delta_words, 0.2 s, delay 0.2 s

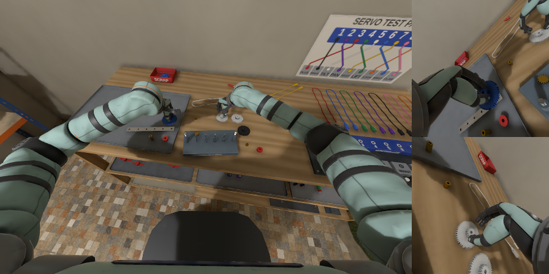R 82 509 496, 0 100 0, -46 0 89, 30, tips 12 18 105, 20 61 105, 5 60 105. L -152 423 390, 0 100 1, 3 1 -100, 10, tips 13 -27 104, 21 -48 105, 5 -51 105. Base. Head 1 48. Camera 549, 0 83 56, 100 0 0

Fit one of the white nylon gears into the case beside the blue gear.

R right 0t500500500i500501500m500500499 L right 88 up 5 near 46 cw 1 close 10t501489497i499506498m500505498 B500500500
